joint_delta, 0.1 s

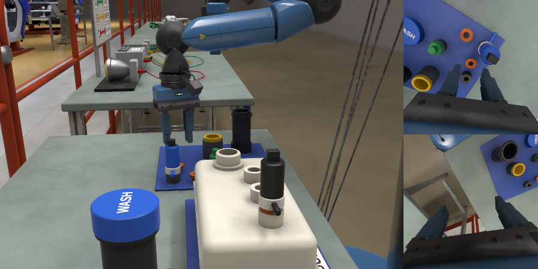R joints -34 18 94 0 -112 34, 460 39 254, 0 0 -100, 0 100 0, 94. L joints 17 14 69 0 -84 -74, 496 348 86, -1 0 -100, 83 55 -1, 42. Torso joints 845. Base. Camera 219 1256 400, 22 -92 -31, -97 -23 -2

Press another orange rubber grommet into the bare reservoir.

R500500501500500500500 L494518422500562509500 B500500500
